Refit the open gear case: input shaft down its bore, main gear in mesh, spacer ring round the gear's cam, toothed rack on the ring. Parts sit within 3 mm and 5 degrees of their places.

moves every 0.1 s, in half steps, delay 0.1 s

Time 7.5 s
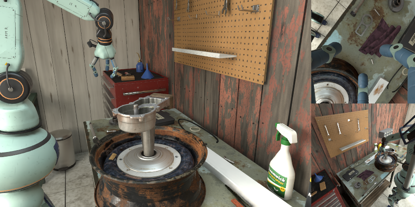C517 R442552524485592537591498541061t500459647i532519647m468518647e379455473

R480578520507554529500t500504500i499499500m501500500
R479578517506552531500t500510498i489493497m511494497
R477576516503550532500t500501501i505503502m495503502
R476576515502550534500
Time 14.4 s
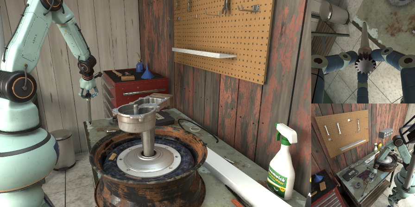C517 R399589586478582553531557424027t500482644i520511645m480511646e391466506

R492478527489500495500
R492480527489500495500
R491482529489500495500m515495494
R490482531488500497500
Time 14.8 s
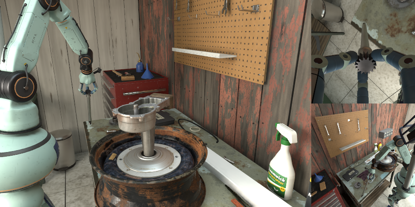C517 R398585592482587546534549420027t500482644i520512645m480511646e388466507

R490480533486500496500
R488480536485500493500
R486480542484500493500m516495493
R482478553479502493500
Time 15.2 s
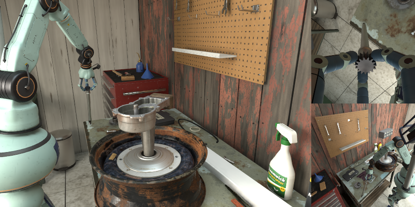C517 R395581600485592536536538415027t500482644i519512645m480511646e386468512

R480476568475502491500i485496494m516496493
R479476576473500488500
R477480580473500488500
R477484575474500488500t500502499i485495493
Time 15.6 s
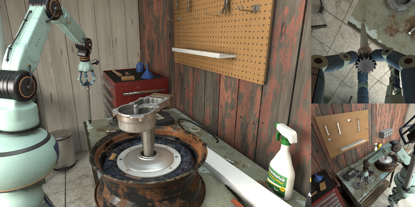C517 R390577615493598516538518409027t500482644i520512645m480511646e382478527

R478490567478500490500
R483502547485500493500
R490514526491500496500
R494524513493500497500i486496494m515497494
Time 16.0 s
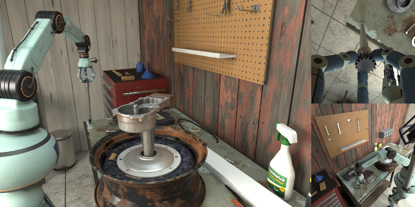C517 R387578626499600502538503408027t500481644i520511645m480510645e379490540

R496530509495500498500
R498524505
Rt500504498i491494496m510494495
R501498498t500508497i494493497m506492497
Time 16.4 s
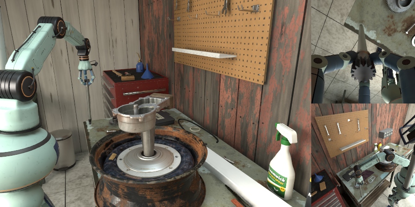C517 R386582627500600500538500408019t500481644i513511643m488511643e379494543

Rt500510497i496492498m504492498
R502494501t500510496m504493498
R500474500
R502448495i495493497m504493497
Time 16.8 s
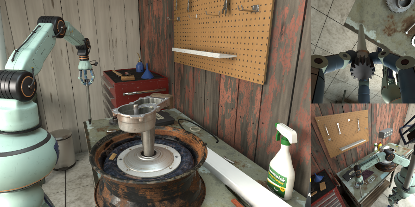C517 R387580627500600500538500407019t500481645i515510645m487508644e379493542

R509422480501504498500i493491495m504495497
R519410463501506498500
R530418443498508499500
R539432428498512499500
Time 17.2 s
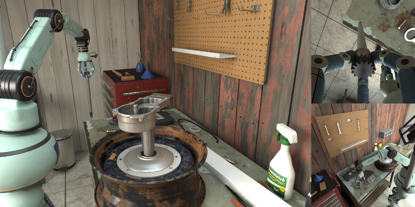C517 R391564619501600501534500406019t500481645i515510645m487507644e380483534

R544444421498514499500i493490495m505496497
R543448419497514497500
R546450418497514497500
R546450418497512497500
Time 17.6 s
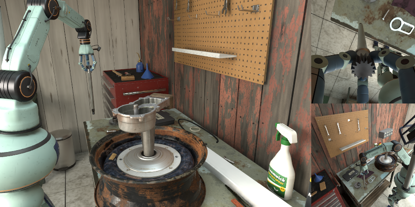C517 R401553602503600500524499403019t500481645i516509645m487507644e382471518

R546450418497512497500i493489494
R544450417498514499500m504497497
R543450419498514499500
R545450419497514497500
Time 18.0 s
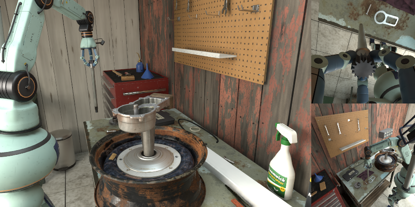C517 R411543584504600499514498401019t500481645i517509645m487506643e383463502

R545450419497514497500m504499499
R543450419497512497500
R545450419497512497500i490489493m503501499
R545450419499514497500
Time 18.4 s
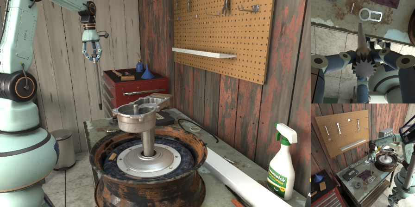C517 R422532564506600497503497400019t500481645i518508645m487506644e381458489

R546450418499514497500
R546450418497514497500
R545450419498514495500
R545450419498514495500
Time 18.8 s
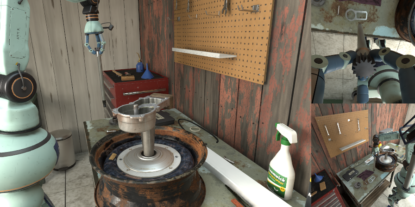C517 R431523548507600496493497400019t500481645i518508645m488506643e377455478

R545452419497514497500t501510495m502500500
R545454419497512497500
R546452418498512495500
R546452418498514495500
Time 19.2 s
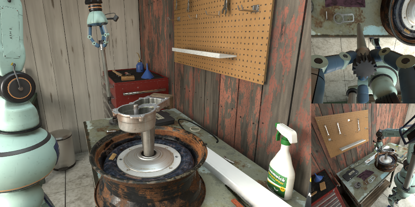C517 R441514530509599495483497401019t500481645i518509645m487507644e373454471

R546454418499514497500
R548456418500514496500
R549458417498514495500t501510496m501501500
R549458417498514495500
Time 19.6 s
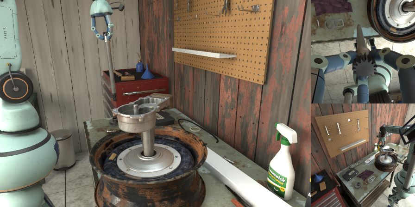C517 R451505512510599494473497404019t500482645i518509645m488507644e371454469

R549458417498514495500
R549460417498514495500
R549462417498514495500
R549462417498514495500
